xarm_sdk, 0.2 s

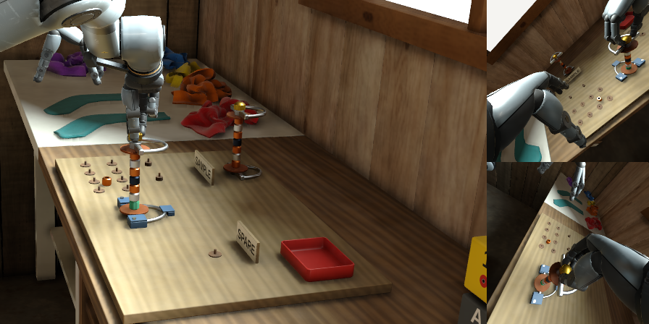R 516 49 192, 0 -1 -100, 33 94 -1, 18, tips 16 30 123, 25 65 124, 6 64 124, -13 42 57. L 442 299 240, -1 0 -100, -99 16 1, 96, tips 17 13 122, 29 -106 123, 6 -107 125, -18 -107 121. Base. Camera 116 -1359 630, 39 87 -32, 92 -39 7
right.set_servo_cartesian([516.4, 49.5, 192.0, -179.6, 0.0, 160.5])
right.set_gripper_position(157)
right.move_thumb(16.1, 30.3, 123.4)
right.move_index(25.1, 64.8, 124.1)
right.move_middle(5.6, 64.3, 124.0)
right.move_ring(-13.5, 42.2, 56.8)
left.set_servo_cartesian([441.6, 299.2, 240.4, 179.5, 0.0, -99.3])
left.set_gripper_position(850)
left.move_thumb(16.9, 12.7, 121.9)
left.move_index(29.1, -106.0, 123.5)
left.move_middle(5.6, -106.9, 124.6)
left.move_ring(-18.0, -107.0, 121.0)
base.move(0.0, 0.0, 0.0)

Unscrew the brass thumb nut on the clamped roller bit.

right.set_servo_cartesian([517.7, 49.9, 192.3, -179.6, -0.1, 180.7])
right.set_gripper_position(26)
right.move_thumb(17.1, 42.0, 120.1)
right.move_index(24.7, 59.1, 122.8)
right.move_middle(5.6, 58.8, 122.1)
right.move_ring(-13.3, 41.4, 57.3)
left.set_servo_cartesian([441.3, 300.8, 240.2, 179.5, 0.0, -99.3])
